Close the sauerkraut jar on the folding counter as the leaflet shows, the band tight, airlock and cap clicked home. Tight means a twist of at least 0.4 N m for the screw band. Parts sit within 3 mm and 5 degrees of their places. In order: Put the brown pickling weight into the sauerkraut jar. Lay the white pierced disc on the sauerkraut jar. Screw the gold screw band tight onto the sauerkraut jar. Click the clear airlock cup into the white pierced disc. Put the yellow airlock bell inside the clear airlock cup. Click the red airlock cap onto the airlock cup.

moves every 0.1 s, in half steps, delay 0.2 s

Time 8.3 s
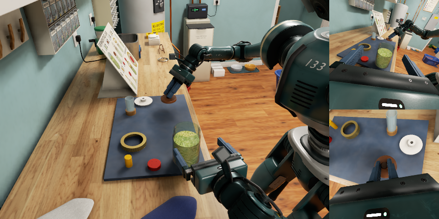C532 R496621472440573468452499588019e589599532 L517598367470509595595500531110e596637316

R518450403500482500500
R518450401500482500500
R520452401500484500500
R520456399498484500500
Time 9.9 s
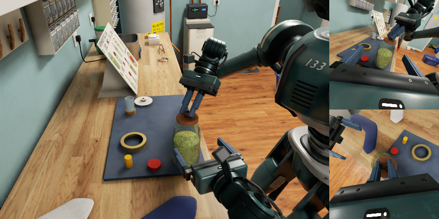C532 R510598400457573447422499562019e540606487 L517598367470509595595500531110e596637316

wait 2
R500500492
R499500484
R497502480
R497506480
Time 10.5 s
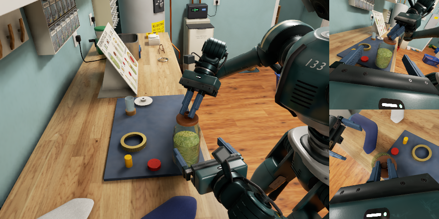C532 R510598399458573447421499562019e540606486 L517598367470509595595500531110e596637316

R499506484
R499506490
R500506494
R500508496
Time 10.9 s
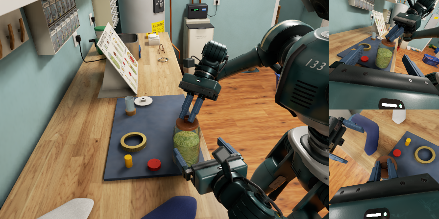C532 R510599395457573447421499562019e539606483 L517598367470509595595500531110e596637316

R500516498
R500526500
R502530500
R502532500
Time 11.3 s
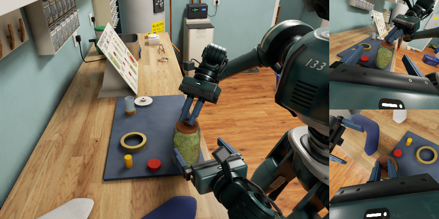C532 R509601394457573447421499562019e540608482 L517598367470509595595500531110e596637316

R500532500
R500530500
R500520500
R500510500
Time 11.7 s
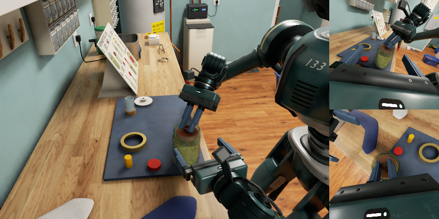C532 R510608394457573447421499562019e543611484 L517598367470509595595500531110e596637316

R500504500
hold
hold
R500500500500500498510
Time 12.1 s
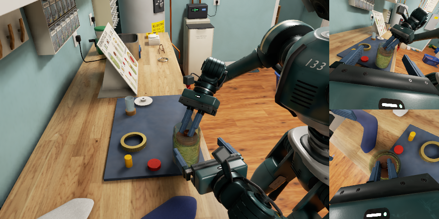C532 R509611394457573447421499562019e544613485 L517598367470509595595500531110e596637316

R500500500500500498509
hold
hold
R500488500
R500470500
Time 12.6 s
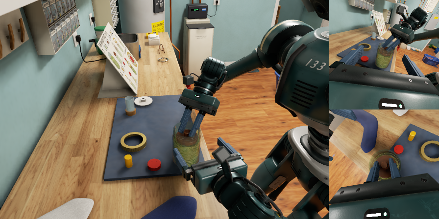C532 R509611394458574447421500562028e544612485 L517598367470509595595500531110e596637316

R495458514500502502500
R486460539500506502500
R470468570498510502500
R458482598498514502500
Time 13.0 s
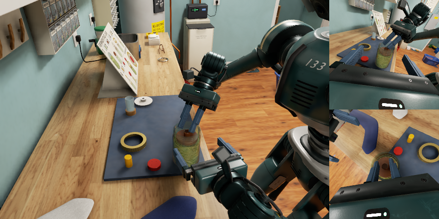C532 R509606395457573447422499562028e542610485 L517598367470509595595500531110e596637316

R453494613498518504524e545500583
R453506619498518504500
R453516617498518504500
R451524617498520504500
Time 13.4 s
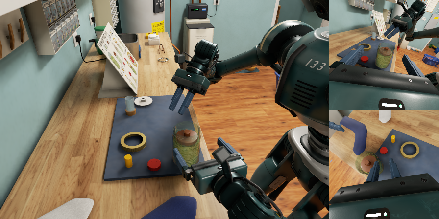C532 R501601414451571450428499570029e547608498 L517598367470509595595500531110e596637316

R453532615498520504500
R453536613498518504500
R453540613498518504500
R453542613498518504500
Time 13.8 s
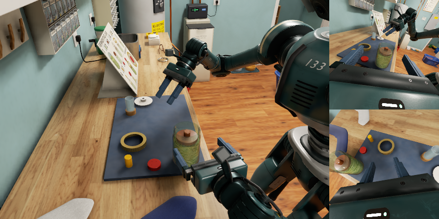C532 R491606439442569456439499579052e562607515 L517598367470509595595500531110e596637316

R455542613498518504500
R455542611498518504500
R455538609498518504500
R457534606498518502500
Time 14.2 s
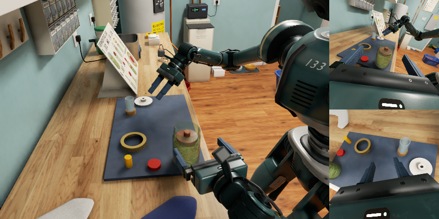C532 R482614464436567462449499586052e575604525 L517598367470509595595500531110e596637316

R465524586500514502500
R476516557500510502500
R486508533
R493504520500504500500
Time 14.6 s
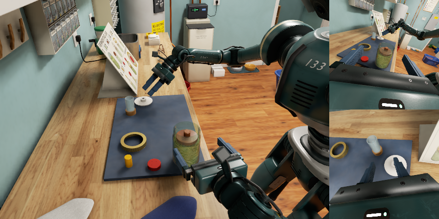C532 R473622485430565469459500591052e580602528 L517598367470509595595500531110e596637316

R497502510
hold
hold
R500500500
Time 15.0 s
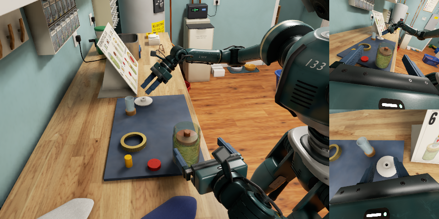C532 R471623491429564471462500593052e581602529 L517598367470509595595500531110e596637316

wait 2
R492514498
R486530495
R484540495
R486538497
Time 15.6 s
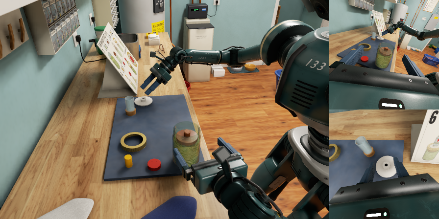C532 R470625490429565471462500593052e581602528 L517598367470509595595500531110e596637316

R490534497
R494528498
R498518500
hold
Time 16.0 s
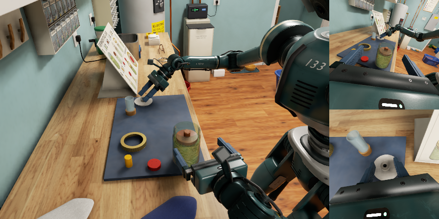C532 R468632490429565471462500593052e579606525 L517598367470509595595500531110e596637316

hold
R500500500500500500469
hold
hold
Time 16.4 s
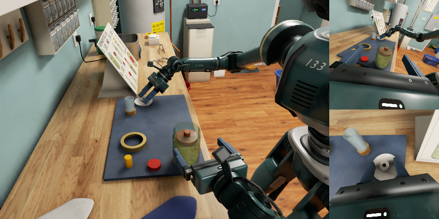C532 R467634490429565471462499593052e579607525 L517598367470509595595500531110e596637316

hold
hold
hold
hold
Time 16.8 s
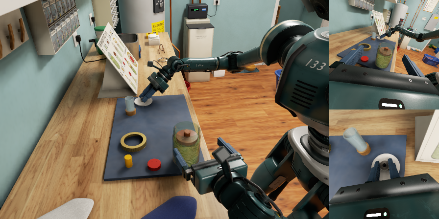C532 R467634490429564471462499593024e579607525 L517598367470509595595500531110e596637316

R500500500500500500496
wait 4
R502484496500498500500
R505468488500494500500
R518458463500486500500
R534458436500480500500
R545456419500480500500
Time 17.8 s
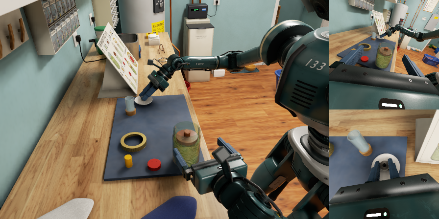C532 R468631489430565470460499592024e579606525 L517598367470509595595500531110e596637316

R550454411500482500500
R550454409500484500500
R548456409498486500500
R548456409498486500500
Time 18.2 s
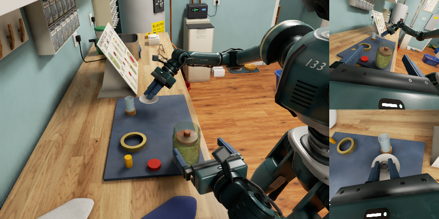C532 R476621473434565461448499586024e578604526 L517598367470509595595500531110e596637316

R548456407500488500500
R546456407500488498500
R544458407500488498500
R544460407500486500500
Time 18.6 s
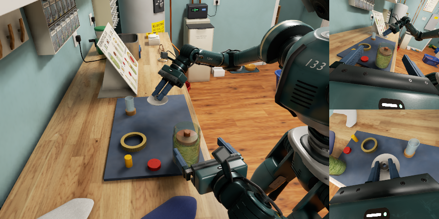C532 R487612453438564455441499580024e573605524 L517598367470509595595500531110e596637316

R544462405498486500500
R542464402498486500500
R540466400500486500500
R534474400500484500500
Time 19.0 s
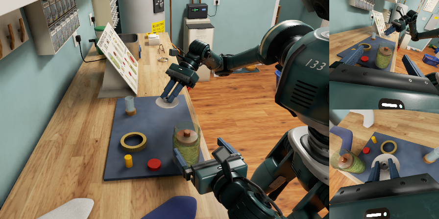C532 R496603433443565449433499575024e562608515 L517598367470509595595500531110e596637316

R526482405500482500500e446508427
R514494429498484500500
R505502454498488500500
R499506476500492500500
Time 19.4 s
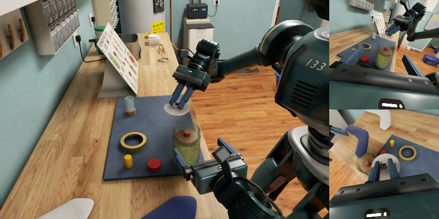C532 R503598412449565443425499567024e549609500 L517598367470509595595500531110e596637316

R499504486500494500500
R498502494
hold
hold
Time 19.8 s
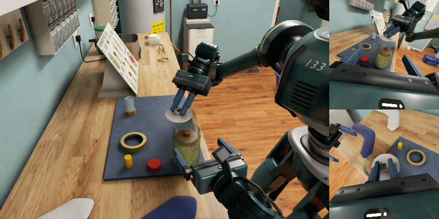C532 R504598405453565440421500561024e546610495 L517598367470509595595500531110e596637316

R500500500
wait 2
R509500485504500502500
R518502467508500504500
R522504461510500507500
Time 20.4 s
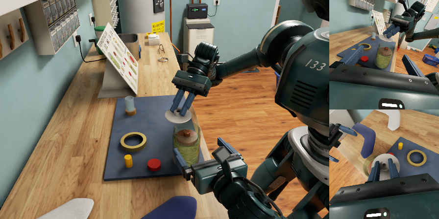C532 R504599404453565440421500561024e546610495 L517598367470509595595500531110e596637316

R522506465508500504500
R518506473506500504500
R513506479506500502500
R507506486
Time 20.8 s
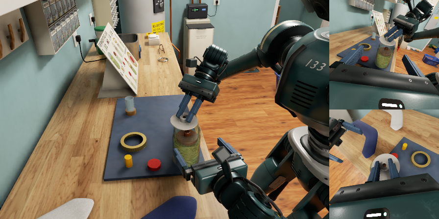C532 R508600396451566444421493561024e542609488 L517598367470509595595500531110e596637316

R504508492502500500500
R502510498
R500510500
R500510500
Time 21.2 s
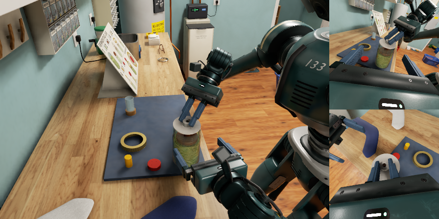C532 R510601394450567446421490561024e541609484 L517598367470509595595500531110e596637316

R500508500
R500506500496500500500
R500506500492500498500
R500506502490500493500
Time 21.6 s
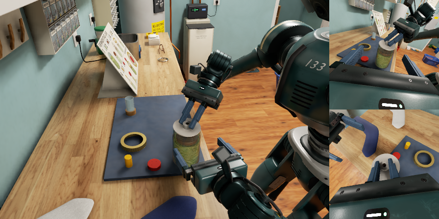C532 R509603394450567445421491561024e542610485 L517598367470509595595500531110e596637316

R500506504488500493500
R498504502490500495500
hold
hold
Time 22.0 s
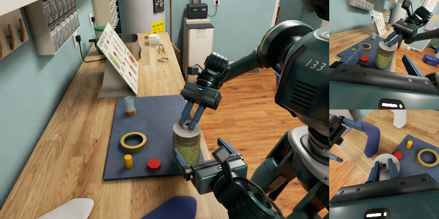C532 R509604394452564440421498561024e545613487 L517598367470509595595500531110e596637316

R500500500502500500519
hold
R500500500
hold
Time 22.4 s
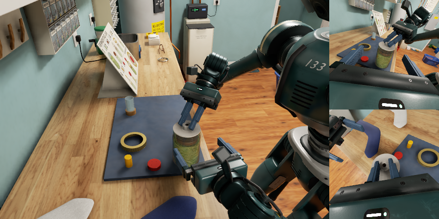C532 R509604394453565440421499561030e545613488 L517598367470509595595500531110e596637316

R500498500 L500502502
R498482500 L499516516
R494466502504498500540 L500532532
R484464507514490503540 L499552550
